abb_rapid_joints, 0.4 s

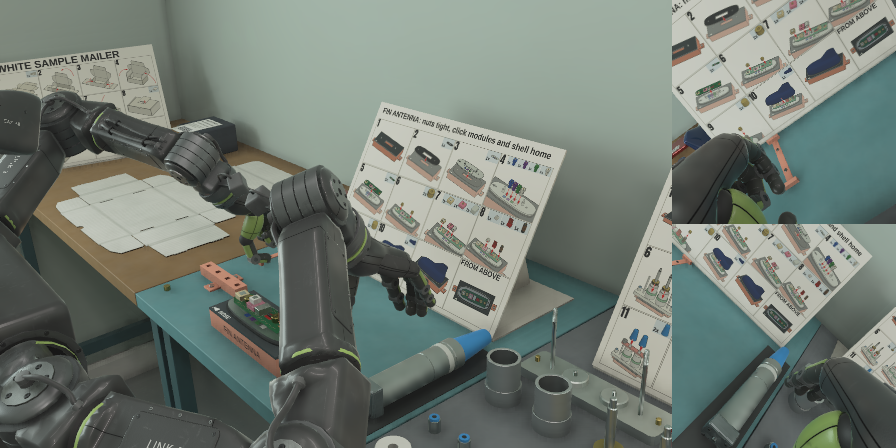R joints 109 72 -72 121 -90 88 -139, 410 -274 152, 0 1 -100, 98 18 1, 96, tips 15 -12 123, 21 106 124, 4 106 125, -13 107 122, -28 104 102. L joints 120 34 -104 113 78 -72 83, 481 69 87, 0 -9 -100, -100 2 -1, 8, tips 17 -30 107, 18 -63 108, 6 -43 74, -10 -40 65, -22 -39 59. Torso joints 229. Base. Camera -93 -928 641, 53 75 -40, 80 -59 -6
T_ROB_R: MoveAbsJ [108.7,71.7,-72.5,121.3,-90.4,88.2,-139.3], vmax, fine, tool0;
T_ROB_R: g_MoveTo 96.0;
T_ROB_R: Set_thumb [15.0,-12.1,123.1];
T_ROB_R: Set_index [21.1,105.7,124.2];
T_ROB_R: Set_middle [3.9,106.3,125.3];
T_ROB_R: Set_ring [-12.5,106.7,121.6];
T_ROB_R: Set_little [-28.2,104.4,102.2];
T_ROB_L: MoveAbsJ [120.1,34.1,-103.7,112.8,77.9,-71.5,82.9], vmax, fine, tool0;
T_ROB_L: g_MoveTo 7.8;
T_ROB_L: Set_thumb [17.4,-30.5,106.7];
T_ROB_L: Set_index [17.7,-63.5,108.1];
T_ROB_L: Set_middle [6.2,-43.0,74.1];
T_ROB_L: Set_ring [-9.6,-40.4,65.2];
T_ROB_L: Set_little [-21.7,-38.7,59.4];
Set_torso [229.3];
Set_base [0.0,0.0,0.0];

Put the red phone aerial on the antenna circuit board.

T_ROB_R: MoveAbsJ [108.8,71.7,-72.5,121.2,-90.4,88.3,-139.4], vmax, fine, tool0;
T_ROB_R: Set_thumb [14.9,-12.0,123.1];
T_ROB_L: MoveAbsJ [113.4,40.9,-104.3,98.5,79.4,-60.3,66.5], vmax, fine, tool0;
T_ROB_L: Set_thumb [17.4,-30.4,106.7];
T_ROB_L: Set_index [17.7,-63.0,108.0];
T_ROB_L: Set_middle [6.1,-43.2,74.4];
T_ROB_L: Set_ring [-9.6,-40.4,65.3];
T_ROB_L: Set_little [-21.5,-38.7,59.4];
Set_base [0.1,0.0,0.0];
